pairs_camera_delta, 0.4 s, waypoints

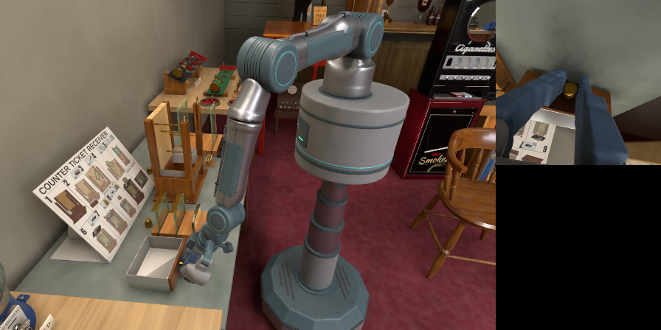R -182 305 871, -51 71 49, -9 52 -85, 20. Base. Camera 743, 2 -85 -52

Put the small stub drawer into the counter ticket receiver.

position x=+75 y=-126 z=-6 rotation rx=+11.6 ry=-17.8 rz=-6.8 grip=-20 | base forward=+0 left=+0 turn_left=+0.0
